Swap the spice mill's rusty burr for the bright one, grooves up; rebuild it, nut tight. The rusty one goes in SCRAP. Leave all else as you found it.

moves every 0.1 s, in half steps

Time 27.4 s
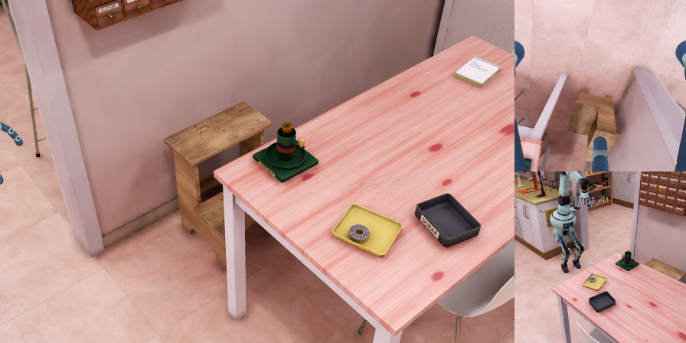C542 R337759539500600500455500589142t500418647i571541647m429541647e270678490

hold
B501499500
B504498501
B509495501
B514493502
B519490503
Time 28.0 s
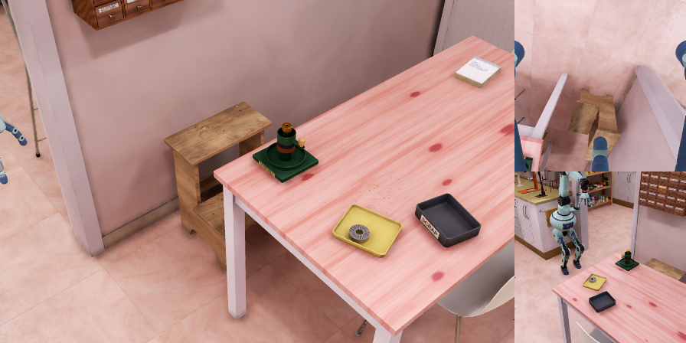C542 R341759539500600500454500589142t500418647i571541647m429541647e273678490

B523488504
B527486504
B531484505
B536482505
B539480506
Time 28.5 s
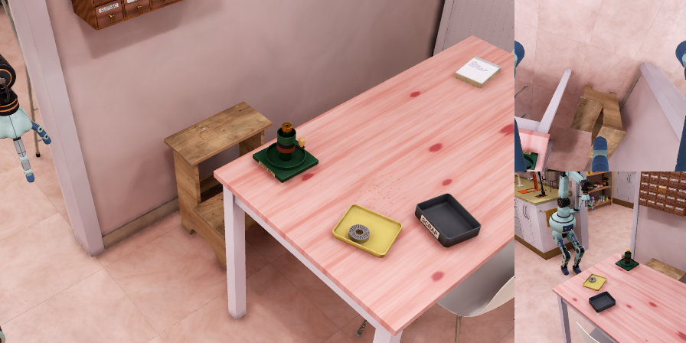C542 R358759541500600500453500588142t500418647i571541647m429541647e291678490

B543478507
B546476507
B549475507
B552473508
B555472509
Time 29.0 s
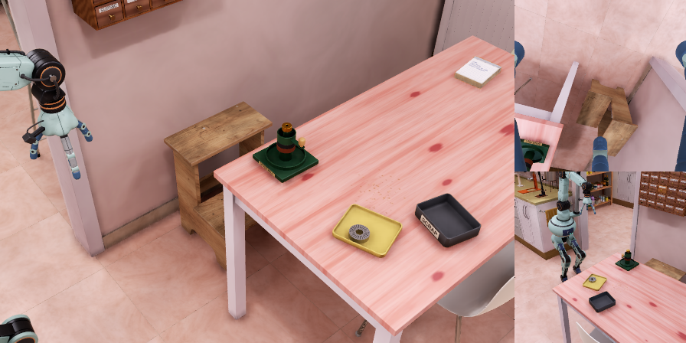C542 R385759544500600500451500587142t500418647i571541647m429541647e320678491

B558470509
B560469509
B561469509
B563468509
B564467510
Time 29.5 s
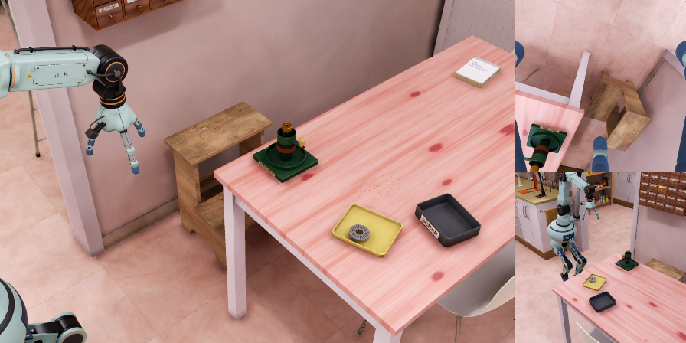C542 R420759548500600500448500585142t500418647i571541647m429541647e356678493

B565467510
B566466510
B566467510
B566466510
B565467510
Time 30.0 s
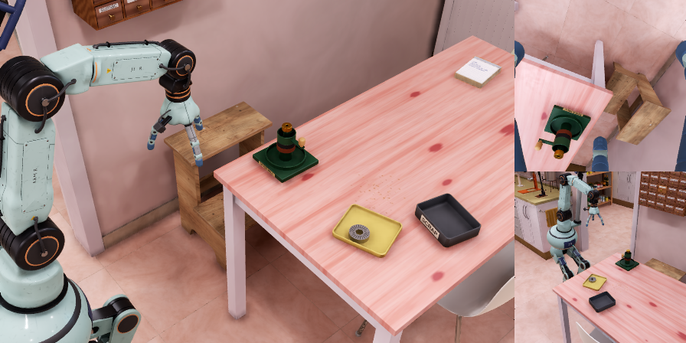C542 R458759555500600500444500583142t500418647i571541647m429541647e397678497

B564467510
B564467510
B563468510
B561469509
B559470509
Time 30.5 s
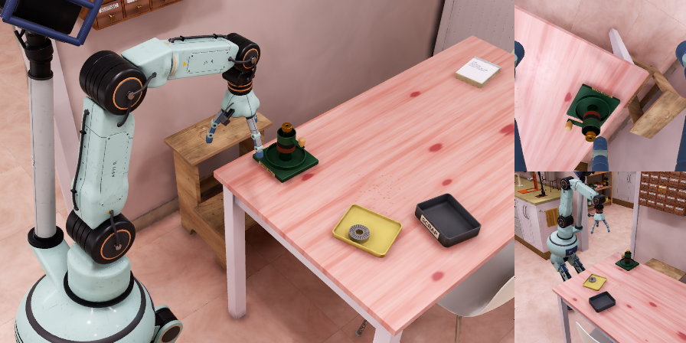C542 R494759562500600500441500581142t500418647i571541647m429541647e435678503

B556471509
B554472508
B552473508
B549475507
B545477507
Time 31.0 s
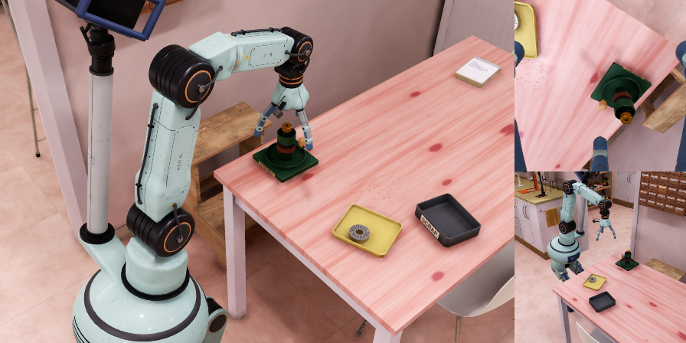C542 R525759570500600500439500579142t500418647i571541647m429541647e467678508

B541479506
B537481506
B534483505
B530485505
B526486504
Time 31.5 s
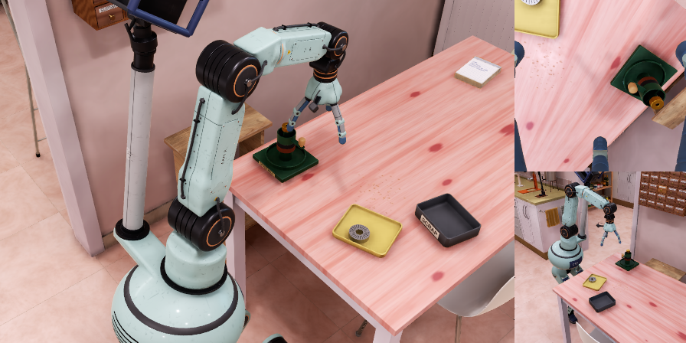C542 R545759576500600500437500578142t500418647i571541647m429541647e489678513

B522488503
B517491502
B512494502
B507496502
hold
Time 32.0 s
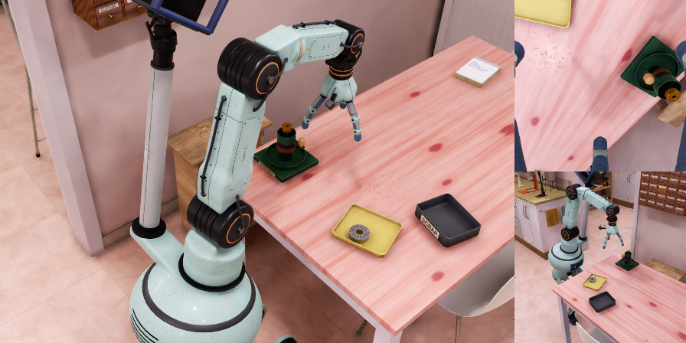C542 R554759578500600500436500577142t500418647i571541647m429541647e498678515

hold
hold
hold
hold
R490508518500514500500t500504500i496498500m504498500
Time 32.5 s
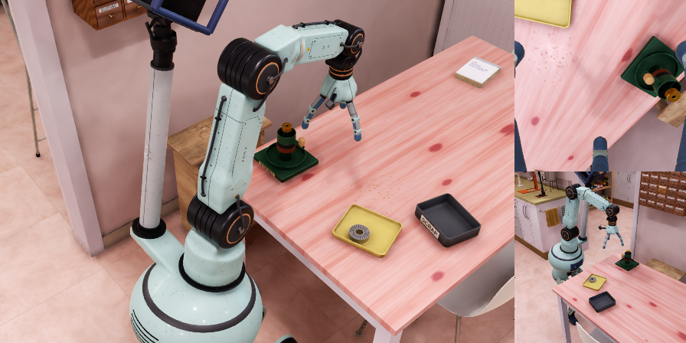C542 R554759578500600500436500577142t500418647i571541647m429541647e498678515

R477518536500528500500t500512500i490494500m510494500
R467528558500538500500i490494500m510494500
R457534574500546500500t500509499i491495499m509495499
R450540582500554500500t500506500i491495500m509495500
R449540586502556501500t500506500i490495500m510495500
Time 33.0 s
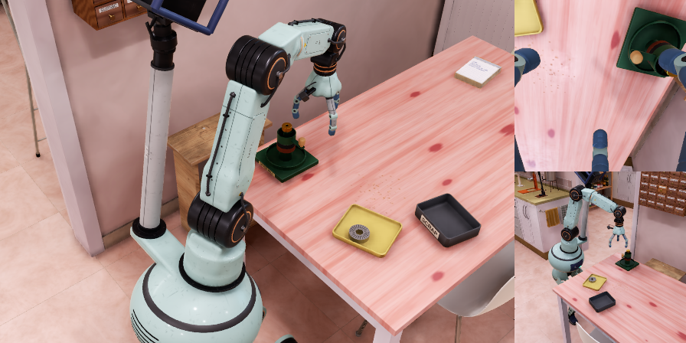C542 R544766594500600499469501595116t500433647i557533647m443533647e502680523

R449540584502558501500t500506500i490494500m510494500
R449540584502560501500t500507500i490494500m510494500
R453538581502556501500t500507500i490494500m510494500
R457536574502550501500t500508500i490494500m510494500
R467528556502542501500t500508500i490494500m510494500
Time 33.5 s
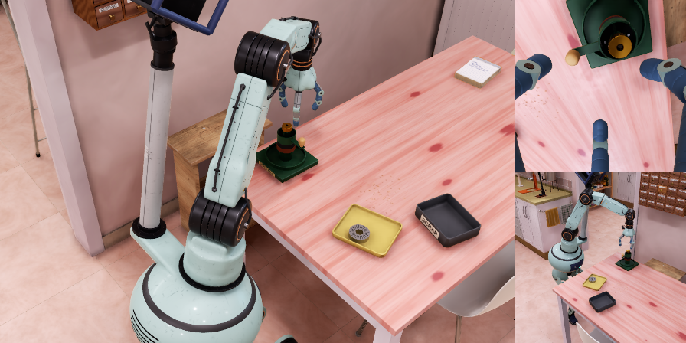C542 R531777616500600499521501598086t500444647i541524647m459524647e505687539

R479518535502532501500t500509500i490494500m510494500
R490508518502518501500t500509500i489494500m511494500
Rt500511500i489494500m511494500
Rt500512500i494496500m506497500
R500500500500500500500t500512500i495497500m505497500
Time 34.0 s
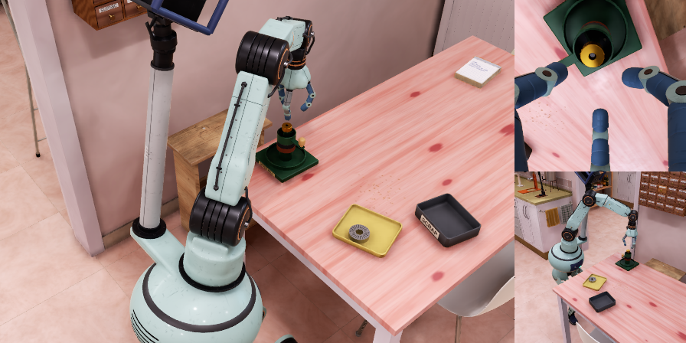C542 R528779621500600500536500593053t500459647i527516647m473516647e505689543

R500500500t500512500i497498500m503498500
Rt500504499i493496498m507496498
Rt500515494i479488490m521488490
R498500499500506500500t500505499i494497498m506497498
R497504497500534500500t500513496i487493494m513493494
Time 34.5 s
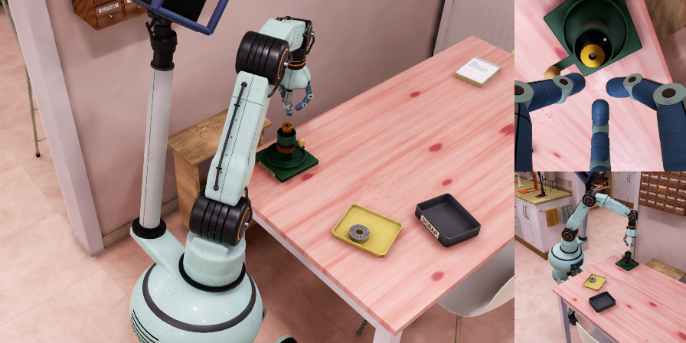C542 R528779621500600500538500593018t500477643i512507642m488507642e505689543

R497508497500564500500t500496503i512507505m488506505
R497510497500584500500
R495512496500596500500
R495512496500604500500
R495510496500608500500
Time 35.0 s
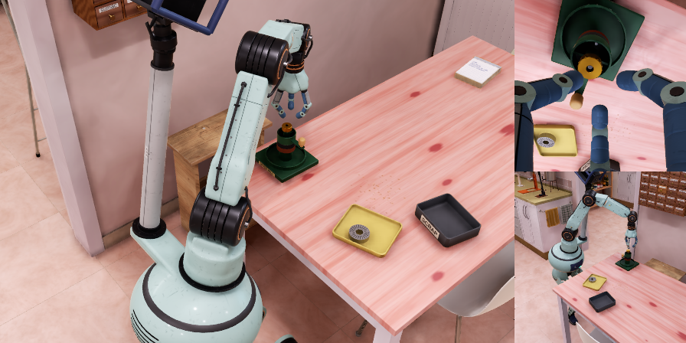C542 R527782620500600500592500538037t500473646i523513646m477513646e505689543

R495510496500612500500
R495510496501612498500
R495510496501612498500
R495510496500610500500
R495512496500606500500
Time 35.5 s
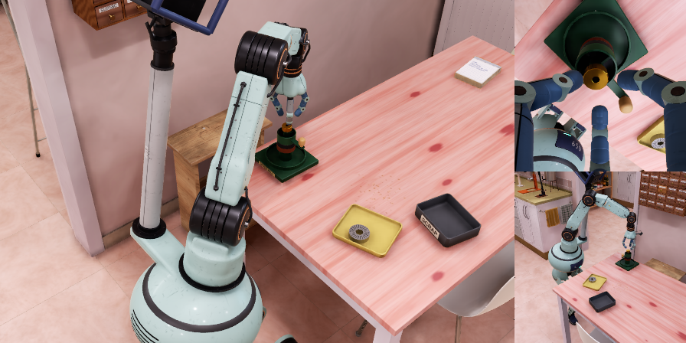C542 R525785619500600500580500439038t500473646i524514647m476513647e504689543

R495512496500602500500
R495510496502592501500
R495510496502578501500
R497506497500548500500
hold
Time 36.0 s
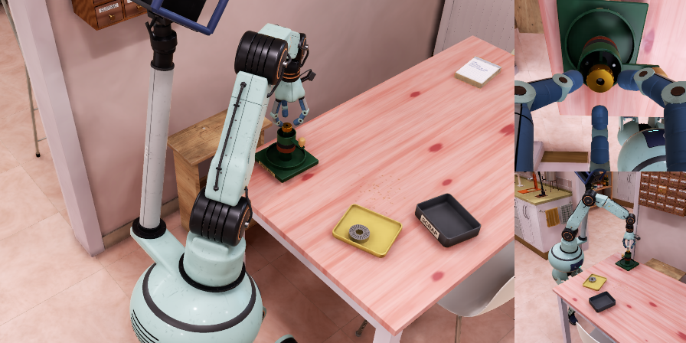C542 R524788618500600500516500401038t500473646i524514647m476513647e504688543

hold
hold
R500516500
R501530503
R501530503
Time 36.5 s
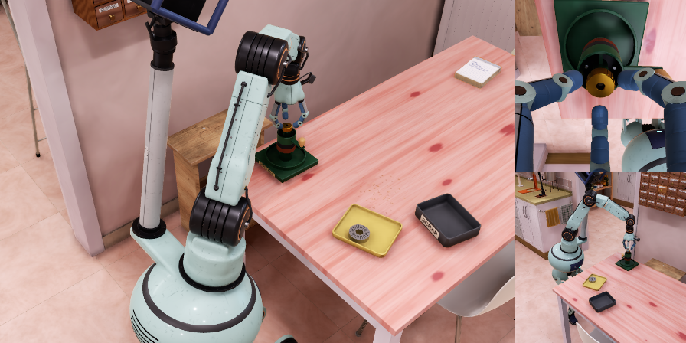C542 R524791619500600500516500401038t500473646i524514647m476513647e505689544

R500524500
R501514498
hold
R500500500
hold
Rt500505500i496497500m504498500
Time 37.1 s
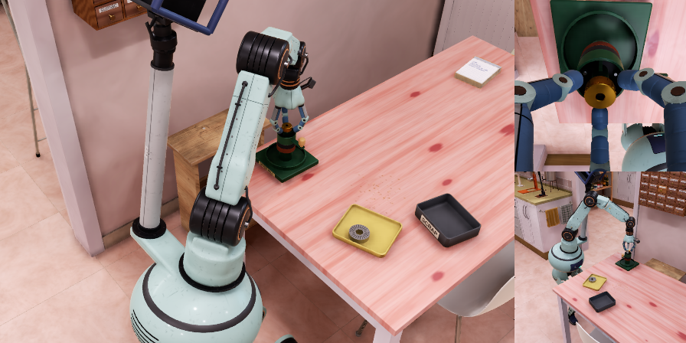C542 R524794618500600500516500401038t500473646i523514647m477513647e505690545

hold
Rt500505500i496497500m505498500
Rt500505500i495498500m505498500
Rt500505500i496498500m502499500
Rt500505500i495498500m500500499
Rt500503499i496498498m506497498
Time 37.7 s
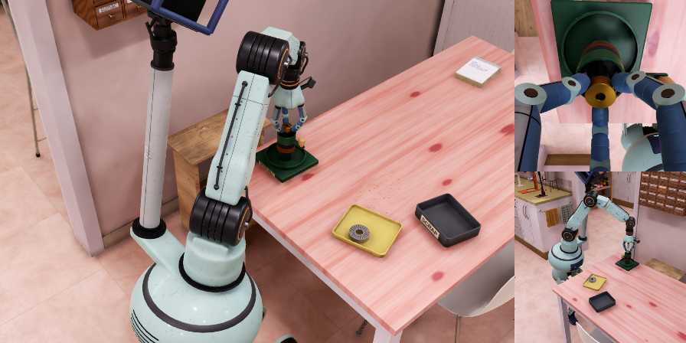C542 R524794619500600500516500401026t500481647i517510647m480511647e505690545

Rt500507496i490494494m513493494
R500500500500498500500t500510495i487492493m515491493
R500500500500484500500
R500500500500470500500t500509496i488493494
R500500500500456500500m514493494
R500500500500446500500t500510495i489491493m515494493
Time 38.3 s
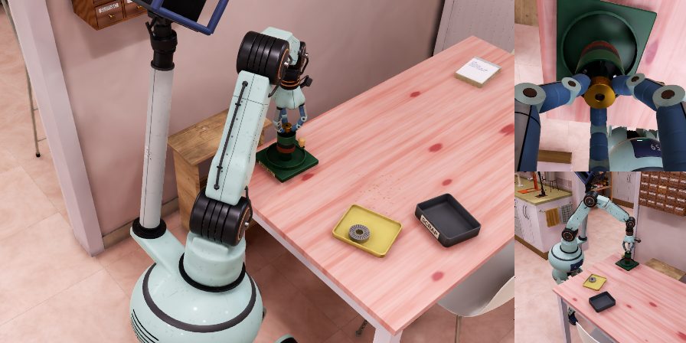C542 R524794618500600500535500407024t500481646i515512646m481508646e505690545

R500500500500436500500t500511495i489488493m518495492
R498498499500428500500t500513494i488485492m520496491
R498498499500412500500i489483491m522497490
R498498499500396500500i490482491m522498490
R500498500500390500500
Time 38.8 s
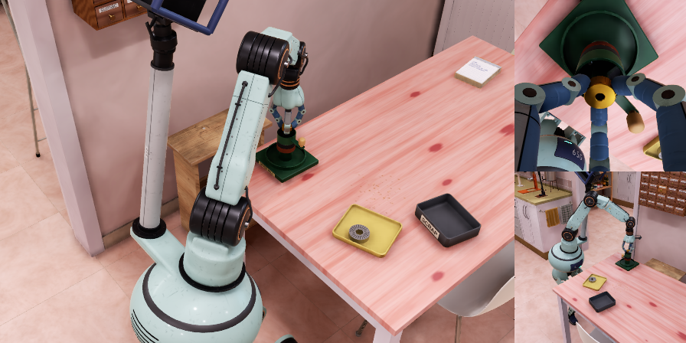C542 R524794618500600500590500456023t500481646i517511646m483510646e505690545

R501498503500390500500i486486491m518493492
R501498503500390500500
R501498503500390500500
R499498502500390500500t500514493i484487490m515492492
R499500502500388500500
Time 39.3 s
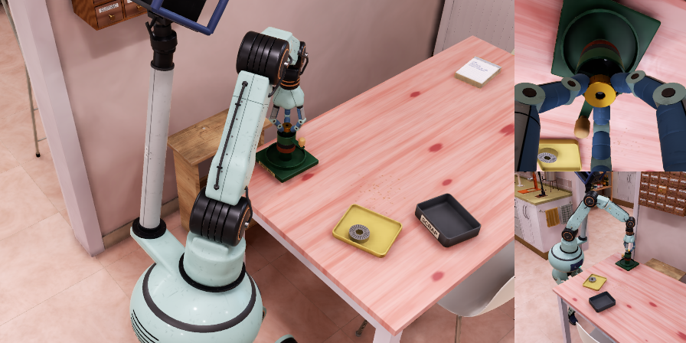C542 R524794618500600500584500555023t500481646i518509646m485511646e505690545

R499500502500388500500
R499498502500390500500
R499498502500390500500
R499500502500390500500m514491492
R500500500500392500500
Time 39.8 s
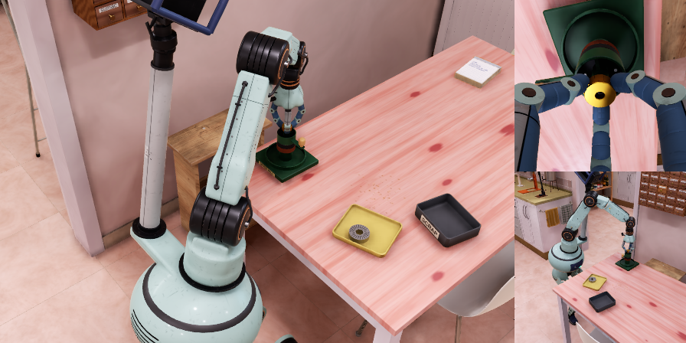C542 R524794619500600500495500600023t500480646i518509646m484510646e505690545

R500498500500390500500
R500498500498388499500
R500498500498392499500
R500498500500390500500
R501498498500388500500
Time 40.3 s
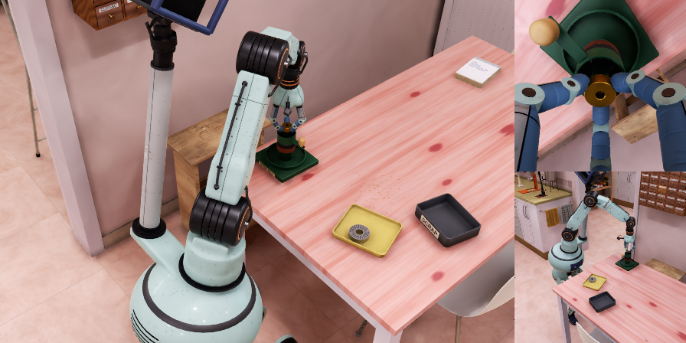C542 R524794619500600500411500546023t500480646i518509646m484510646e505690545

R501500498500390500500
R500500500500390500500
R502498501500390500500
R502498501500390500500m513490492
R502498501500390500500
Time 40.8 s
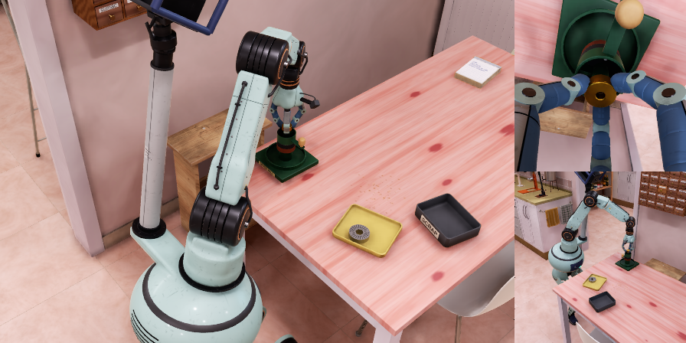C542 R524794619500600500415500447023t500481646i518510646m484510646e505690545

R502498501500398500500
R502500501500434500500
hold
hold
hold
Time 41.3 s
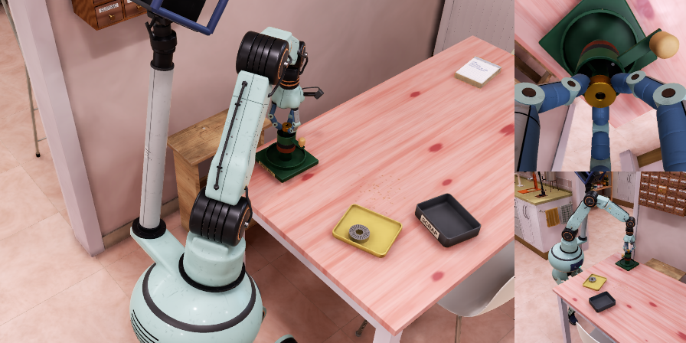C542 R524794618500600500450500413023t500481646i517510646m484510646e505690545

R502498501501502498500t500507497i492493496m507495497
R502498501501512498500t500499500i499500500m501500500
R502500501500546500500t500498500i502501500m498501500
R502500501500584500500t500496500i503502500m497502500
R502500501500600500500
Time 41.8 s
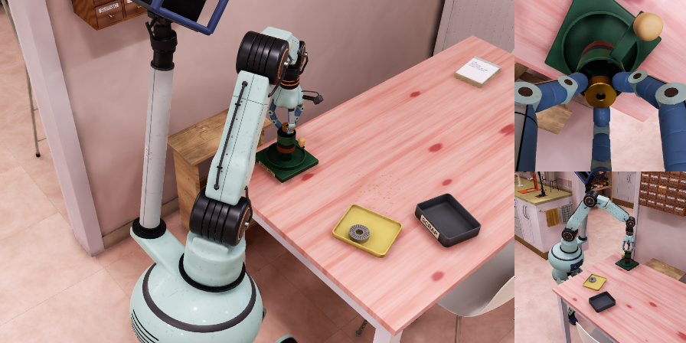C542 R524794618500600500418500442030t500477646i520511646m481513647e505690545

R500500500500602500500i502501500
R500500500500604500500m498500500
R500500500500604500500t500499500i501501500m498500500
R500500500500604500500m498500500
R500500500500604500500
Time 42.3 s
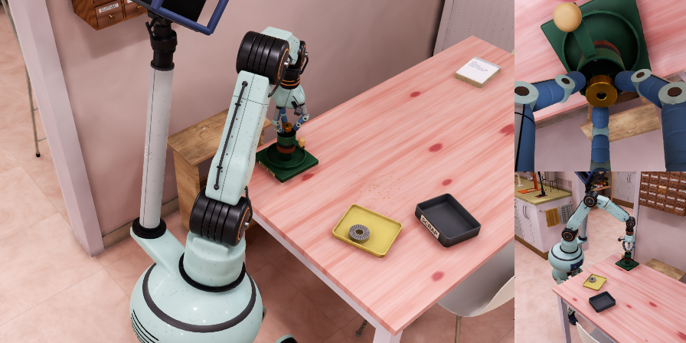C542 R524794618500600500406500534034t500475646i521513647m479513647e505690545

R500500500501602498500
R500500500501604498500
R500500500500602500500
R500500500502604501500
R500500500502604501500
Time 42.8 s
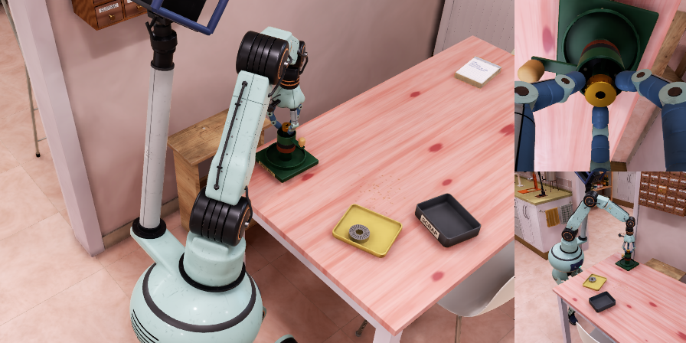C542 R524794618500600500476500597034t500475646i522513647m478513647e505690545

R500500500500604500500
R499500502500602500500
R499500502500602500500
R500500500500602500500
R501500498500602500500
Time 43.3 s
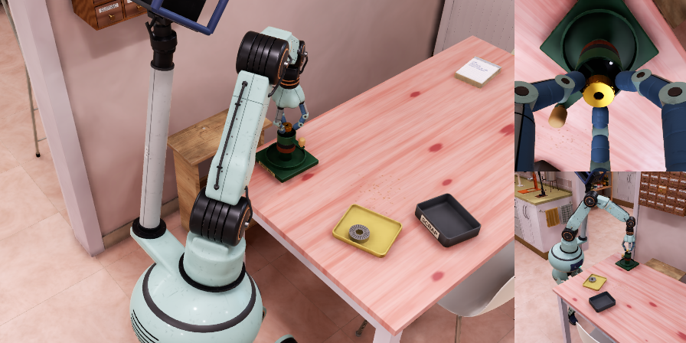C542 R524794619500600500566500575034t500475646i522513647m478513647e505690545

R501500498502604501500
R500500500502602501500
R500500500500604500500
R500500500500604500500
R500500500501604498500
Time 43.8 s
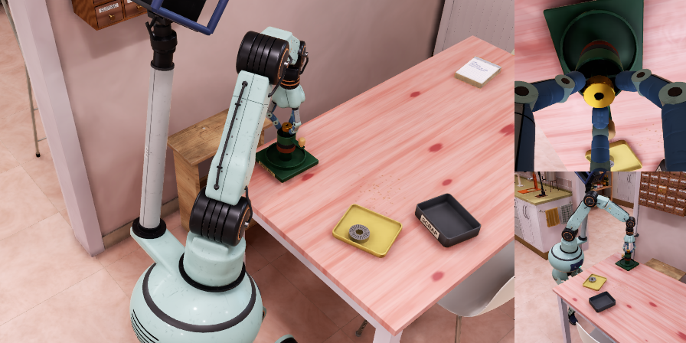C542 R524794619500600500599500488034t500475646i522513647m478513647e505690545

R500500500501602498500
R500500500500604500500
R500500500500604500500
R500500500500602500500
R498500499502602501500
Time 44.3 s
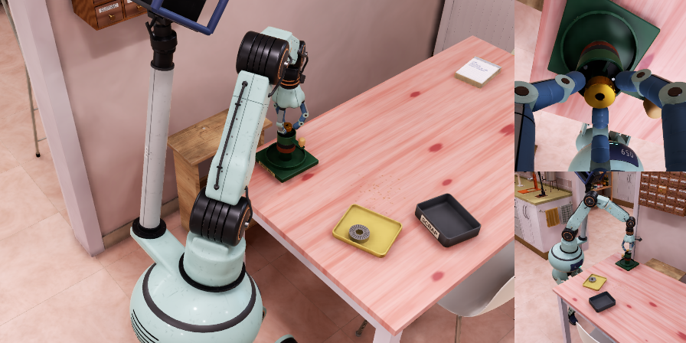C542 R524794619500600500546500411034t500475646i522513647m478513647e505690545

R500500500500602500500
R500500500500596500500
R499502502501560498500
R500500500
R500500500500502500500
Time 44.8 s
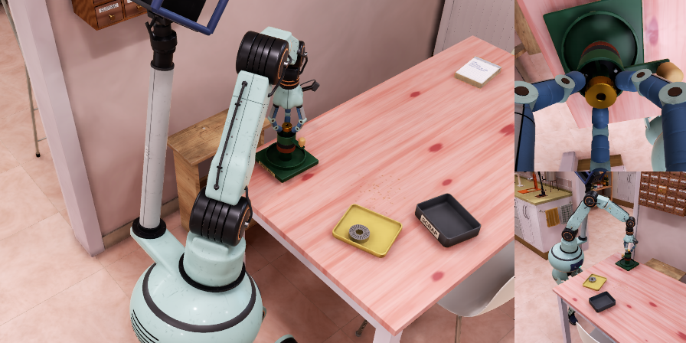C542 R524794619500600500492500400034t500475646i522513647m478513647e505690545

hold
R500500500t500504500i496497500m504498500
hold
R500500500500496500500t500504500i496497500m504497500
R500500500500490500500t500504500i495498500m504497500
R500500500500478500500t500501500i499500500m501499500
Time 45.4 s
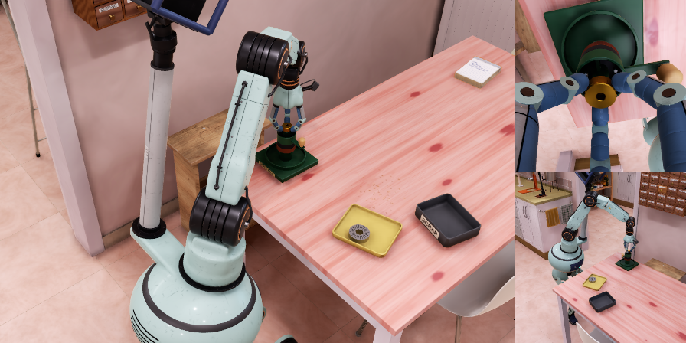C542 R524794619500600500496500400026t500479647i518510647m481511647e505690545

R500500500500444500500t500503498i495497497m506497497
R500500500500410500500t500507497i491493495m511495495
R500500500500394500500t500509496i488491493m514495493
R502500501500392500500
R502498501500390500500
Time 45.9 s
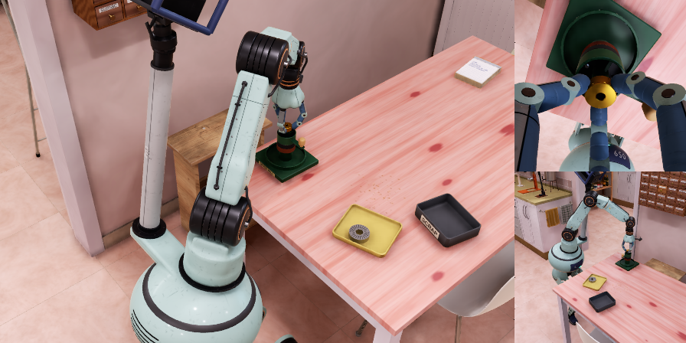C542 R524794618500600500568500426024t500481646i517510646m482509646e505690545

R502498501500388500500
R502498501500388500500m514496494
R501498503498390499500m514497494
R501498503498390499500
R501498503500392500500
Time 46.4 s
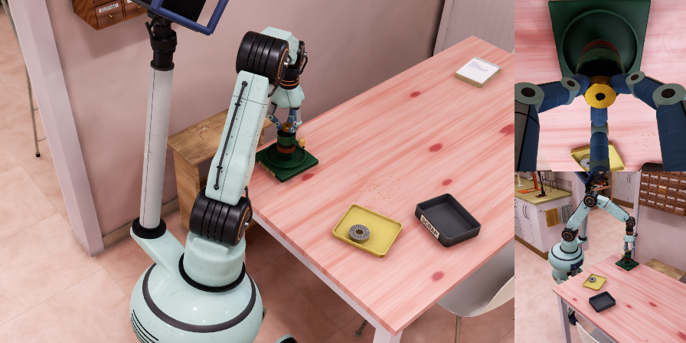C542 R524794618500600499598500522024t500480646i517510646m482509646e505690545

R502498501500392500500
R501498503500390500500
R501498503500388500500
R501498503500388500500
R499498502500390500500
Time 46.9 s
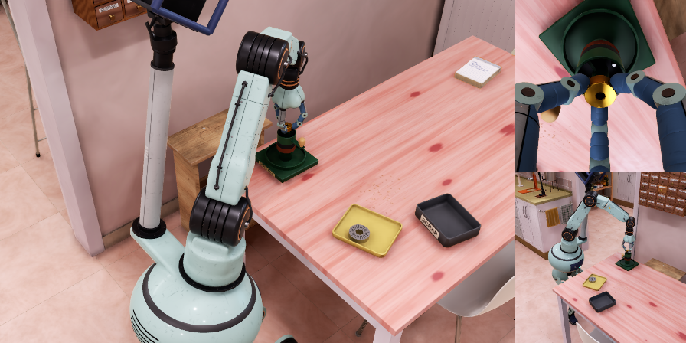C542 R524794618500600500532500595024t500480646i517509646m482509646e505690545

R499498502500390500500
R499498502500392500500
R499498502498392499500
R500498500498390499500
R500498500500390500500m513498494
